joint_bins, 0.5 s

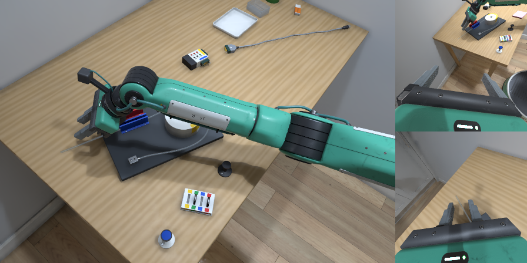R joints 60 2 -44 52 -129 55 -17, 848 47 85, 50 52 -69, 73 -69 1, 36. L joints 13 58 17 119 88 -82 138, 533 404 279, 58 -51 -63, -80 -48 -36, 110. Torso joints 612. Camera 387 200 705, 34 -46 -82, -73 -68 8

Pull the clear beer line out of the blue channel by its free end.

126 120 132 114 125 121 119 83 127 128 128 128 128 128 127 255 129
